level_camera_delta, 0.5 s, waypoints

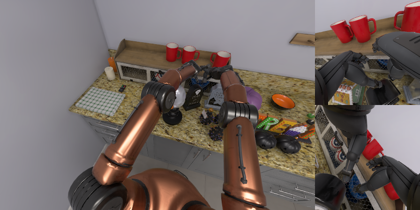R 288 518 675, -14 93 35, -21 -38 90, 69, tips 13 -2 105, 18 80 105, 3 81 105, -11 81 102. L 248 524 662, 52 84 13, 31 -5 -95, 69, tips 13 2 104, 18 -80 106, 3 -80 105, -11 -81 102. Camera 1669, 0 77 63, 100 0 0

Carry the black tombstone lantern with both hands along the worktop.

R495505455481488516499t500500500i500500500m500500500r500500500 L485505455480497509499t500500500i500500500m500500500r500500500
